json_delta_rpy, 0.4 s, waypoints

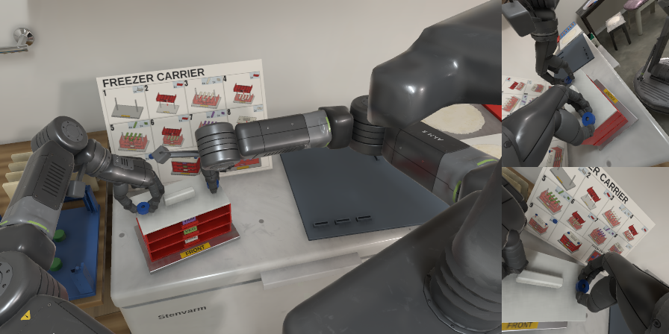R 525 -20 139, 0 0 -100, 90 -44 0, 19, tips 15 28 124, 25 61 126, 6 62 125, -10 41 56, -22 41 51. L 542 139 140, 0 -1 -100, 27 96 -1, 19, tips 14 -28 124, 24 -63 125, 6 -62 125, -10 -42 56, -22 -42 51. Base. Camera -43 246 782, 61 -39 -69, -54 -84 0

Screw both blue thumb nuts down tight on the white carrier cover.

{"right": {"position": {"x": -0.2, "y": 0.7, "z": 0.4}, "rotation": {"roll": -0.1, "pitch": 0.1, "yaw": 0.2}, "grip": 0.05, "thumb": {"thumb_x": 1.6, "thumb_y": 16.2, "thumb_z": -4.7}, "index": {"index_x": -2.6, "index_y": -10.5, "index_z": -3.8}, "middle": {"middle_x": -0.2, "middle_y": -8.9, "middle_z": -3.7}, "ring": {"ring_x": -0.1, "ring_y": 1.1, "ring_z": -0.5}, "little": {"little_x": 0.0, "little_y": 1.0, "little_z": 0.0}}, "left": {"rotation": {"roll": 0.3, "pitch": 0.1, "yaw": 0.2}, "grip": 0.05, "thumb": {"thumb_x": 1.3, "thumb_y": -13.4, "thumb_z": -3.8}, "index": {"index_x": -1.7, "index_y": 9.3, "index_z": -2.9}, "middle": {"middle_x": 0.0, "middle_y": 8.3, "middle_z": -3.3}, "ring": {"ring_x": -0.1, "ring_y": 0.5, "ring_z": 0.4}, "little": {"little_x": 0.7, "little_y": 0.8, "little_z": 0.7}}, "base": {"forward": -0.1, "left": 0.2, "turn_left": 0.0}}
